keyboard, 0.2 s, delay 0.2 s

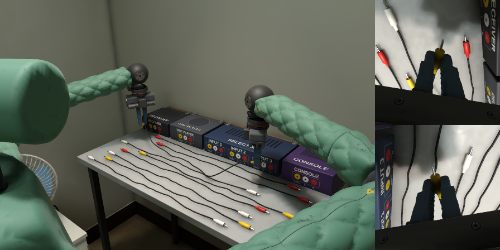R 199 560 978, 0 100 0, -26 0 -97, 11. L -215 560 1347, 0 100 0, 94 0 35, 11. Base. Camera 1431, -2 40 92, 100 5 0

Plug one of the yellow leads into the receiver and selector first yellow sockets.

R> a26 r1 w28 q8 x11 L> a4 r1 w7 e8 x11
